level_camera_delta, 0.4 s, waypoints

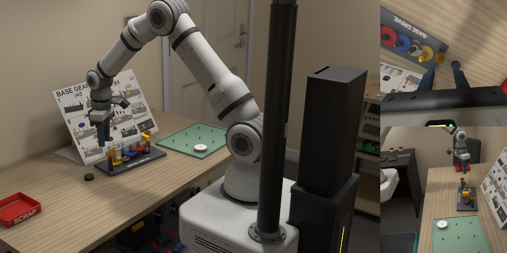R -302 616 1399, -1 100 0, -19 0 -98, 38. Base. Camera 1511, 0 37 93, 100 0 0

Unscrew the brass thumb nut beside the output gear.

R513523507500525499500 B500500500
